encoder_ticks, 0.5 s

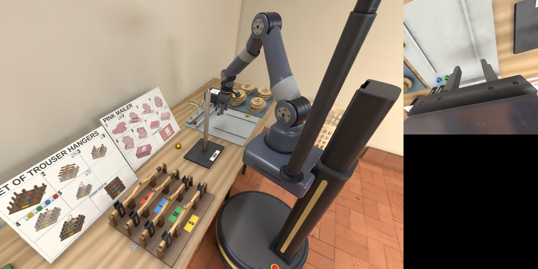R joints 12 44 95 1 41 -29, 480 -88 143, 0 2 -100, -27 96 2, 49. Torso joints 544. Base. Camera -172 795 776, 55 -58 -60, -71 -70 4
2189,2552,3129,2065,2512,1715,49,544,0,0,2048

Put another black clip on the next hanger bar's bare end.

2260,2730,2750,2056,2708,1652,38,544,0,0,2048
